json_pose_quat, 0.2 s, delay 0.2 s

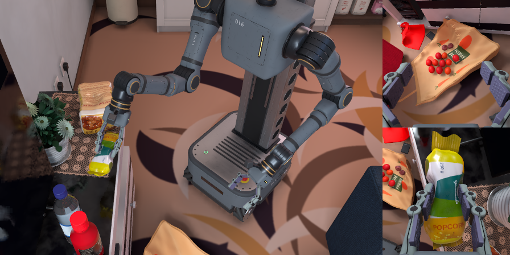R 671 -140 721, 58 11 -80, 47 -85 22, 41. L 393 224 493, 77 -20 -61, -43 -87 -26, 106. Camera 1088 562 1682, -52 -43 -74, -67 75 3
{"right": {"position": [0.671, -0.140, 0.721], "rotation": [0.031, 0.911, 0.268, 0.312], "gripper": 0.041}, "left": {"position": [0.393, 0.224, 0.493], "rotation": [0.016, -0.858, 0.257, -0.443], "gripper": 0.106}}

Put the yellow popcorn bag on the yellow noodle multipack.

{"right": {"position": [0.583, -0.223, 0.747], "rotation": [0.080, 0.944, 0.115, 0.297], "gripper": 0.039}, "left": {"rotation": [0.017, -0.858, 0.257, -0.444]}}
